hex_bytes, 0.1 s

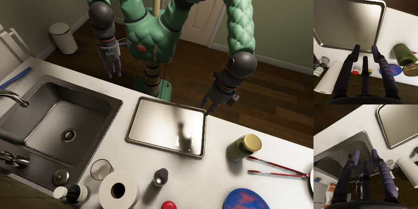R -166 538 494, 2 99 -15, 98 -5 -21, 34. L 244 563 333, -11 99 -5, 93 12 35, 34. Camera 1667, 4 85 52, 100 -5 0

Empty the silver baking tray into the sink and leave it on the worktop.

7E28888F07F27D37FEAA87B68678B6825800747AA4
